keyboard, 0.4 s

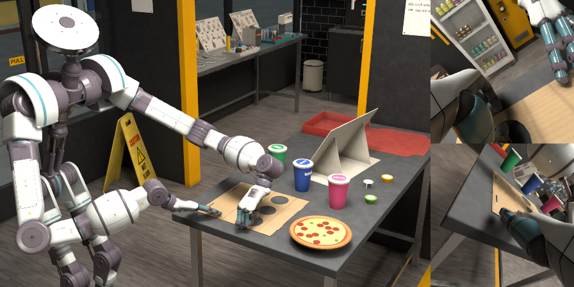R -114 1079 1792, 19 98 -7, 81 -12 58, 35, tips 72 128 92, 38 177 120, 6 190 126. L 106 1059 1776, -3 100 -2, 58 3 82, 12, tips 24 -35 133, 26 -81 135, 8 -55 93. Base. Camera 1878, -1 37 93, 100 2 0

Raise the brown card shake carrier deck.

R> a3 f17 s3 middle 0 2 -2 L> x5 thumb 0 -3 0 index 0 -1 0
